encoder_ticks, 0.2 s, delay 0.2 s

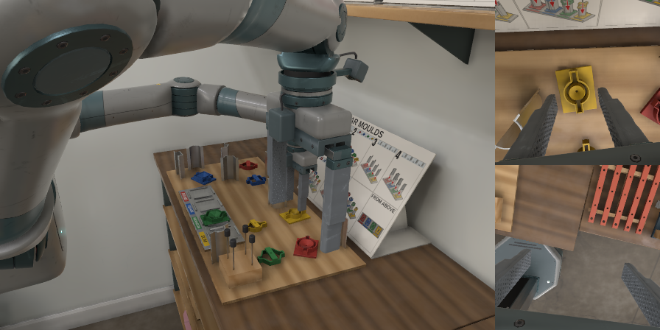R joints -14 132 27 117 -50 79 -142, 455 -362 341, 0 0 -100, 0 -100 0, 128. L joints 89 18 -95 67 91 -85 51, 735 105 63, 0 0 -100, 3 -100 0, 58. Torso joints 670. Base. Camera 187 -776 638, 38 83 -41, 91 -42 -2
1886,3548,2359,3376,1476,2947,436,128,3059,2248,971,2809,3082,1081,2625,58,670,0,0,2048

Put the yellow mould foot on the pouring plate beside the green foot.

1885,3548,2359,3375,1476,2947,435,128,3049,2248,969,2806,3074,1090,2630,54,670,0,0,2048
